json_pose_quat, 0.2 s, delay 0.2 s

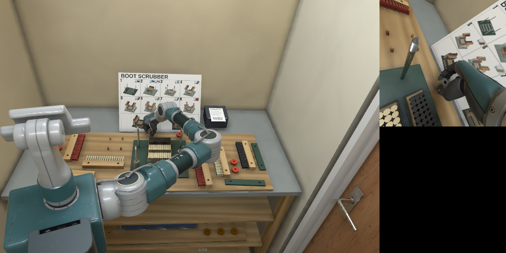R 610 -371 45, 0 0 -100, 92 39 0, 14, tips 16 35 123, 24 62 124, 6 64 125, -10 40 64, -21 39 57. Base. Camera -437 -106 996, 70 -32 -64, -36 -93 7
{"arm": {"position": [0.610, -0.371, 0.045], "rotation": [0.001, -0.551, -0.835, -0.001], "gripper": 0.014, "thumb": [0.016, 0.035, 0.123], "index": [0.024, 0.062, 0.124], "middle": [0.006, 0.064, 0.125], "ring": [-0.010, 0.040, 0.064], "little": [-0.021, 0.039, 0.057]}, "base": [0.000, 0.000, 0.000]}

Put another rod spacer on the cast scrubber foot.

{"arm": {"position": [0.610, -0.372, 0.067], "gripper": 0.000, "thumb": [0.020, 0.072, 0.102], "index": [0.021, 0.041, 0.116], "middle": [0.005, 0.043, 0.115], "ring": [-0.010, 0.040, 0.059], "little": [-0.021, 0.039, 0.054]}}
